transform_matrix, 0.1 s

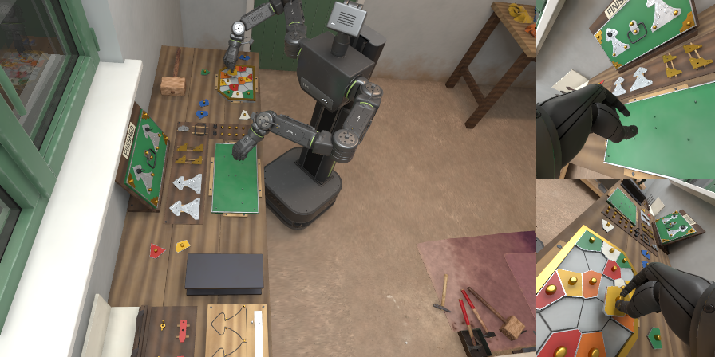R 195 -488 60, 1 0 -100, 85 53 0, 1, tips 13 30 104, 13 50 105, 6 37 55, -8 35 49, -18 34 44. L 576 23 141, 0 0 -100, -98 18 0, 10, tips 13 -24 105, 13 -56 105, 5 -36 62, -8 -34 56, -18 -33 50. Base. Camera 1183 661 1251, -46 -36 -81, -73 67 11
right matrix: -0.529 0.849 0.008 0.195 0.849 0.529 -0.005 -0.488 -0.008 0.005 -1.000 0.060; gripper: 0.001; thumb: 0.013 0.030 0.104; index: 0.013 0.050 0.105; middle: 0.006 0.037 0.055; ring: -0.008 0.035 0.049; little: -0.018 0.034 0.044
left matrix: -0.177 -0.984 -0.003 0.576 -0.984 0.177 0.002 0.023 -0.002 0.004 -1.000 0.141; gripper: 0.010; thumb: 0.013 -0.024 0.105; index: 0.013 -0.056 0.105; middle: 0.005 -0.036 0.062; ring: -0.008 -0.034 0.056; little: -0.018 -0.033 0.050
base: 0.000 0.000 0.000

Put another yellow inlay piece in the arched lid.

right matrix: -0.519 0.855 -0.001 0.167 0.855 0.519 0.000 -0.491 0.001 0.000 -1.000 0.048; gripper: 0.000; thumb: 0.013 0.036 0.102; index: 0.014 0.043 0.103; ring: -0.008 0.034 0.049; little: -0.018 0.034 0.045
left matrix: -0.177 -0.984 -0.003 0.577 -0.984 0.177 0.003 0.023 -0.002 0.003 -1.000 0.141; index: 0.012 -0.055 0.105; middle: 0.005 -0.037 0.063; ring: -0.008 -0.033 0.056
